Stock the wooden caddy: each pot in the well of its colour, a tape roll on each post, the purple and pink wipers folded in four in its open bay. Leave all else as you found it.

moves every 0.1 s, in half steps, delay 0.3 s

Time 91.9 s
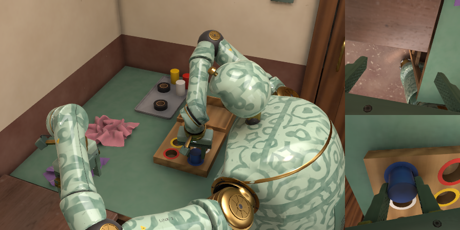C536 R519726501504597525402499522040e534646551 L442686424500600501546499589110e469653361

R498504500
hold
R500504502
R502504502
R501504504
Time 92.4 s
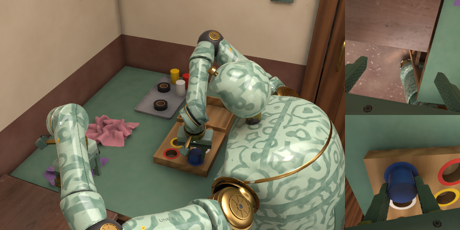C536 R519726501505597525402500522040e534646551 L442686424500600501546499589110e469653361

R502504502
R504504501
R506504501
R506504499
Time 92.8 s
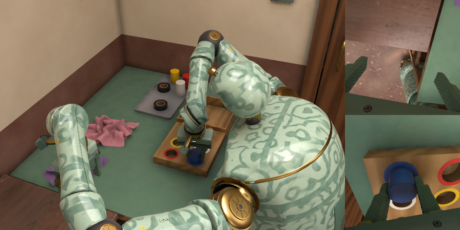C536 R519726501505597524402499522040e534646552 L442686424500600501546499589110e469653361

R507504497
hold
R505504495
hold
